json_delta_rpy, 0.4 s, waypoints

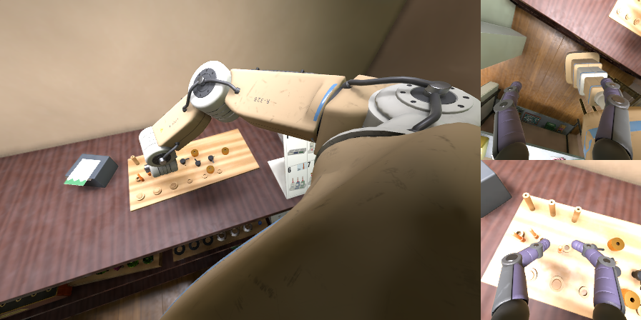R 570 -162 890, 66 -13 -74, -20 -98 0, 35, tips 0 -26 146, 0 25 147. L 355 313 1280, 0 0 -100, 0 -100 0, 126, tips 0 75 146, 0 -74 147. Base. Head -48 53. Camera 66 -54 1469, 40 -45 -80, -74 -67 0

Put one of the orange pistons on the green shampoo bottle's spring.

{"right": {"position": {"x": -0.2, "y": 0.6, "z": -19.0}, "grip": 0.17, "thumb": {"thumb_x": 0.0, "thumb_y": 7.2, "thumb_z": 0.0}, "index": {"index_x": 0.0, "index_y": -7.8, "index_z": 0.0}}, "left": {"position": {"x": -0.1, "y": 0.1, "z": 0.0}}}
